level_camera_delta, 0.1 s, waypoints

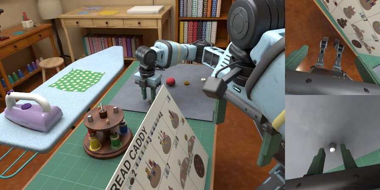R -9 552 886, 0 100 1, 82 0 -57, 36. L 159 293 319, 0 100 0, -33 0 94, 110. Base. Camera 592, -4 52 86, 100 7 0

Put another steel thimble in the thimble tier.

R500512500499500501500 L500500500 B500500500
